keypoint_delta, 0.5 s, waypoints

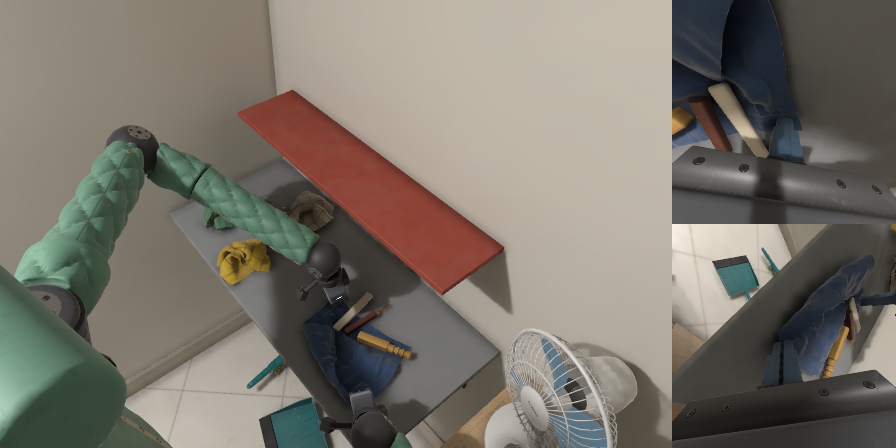R 57 1141 516, -7 77 63, -22 -63 74, 2. L 4 1149 815, 16 98 12, -38 -5 92, 0. Base. Camera 1164, 0 72 69, 100 0 0

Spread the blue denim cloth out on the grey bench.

R486501517497496504504501498 L529501525505499502499500500 B500500500
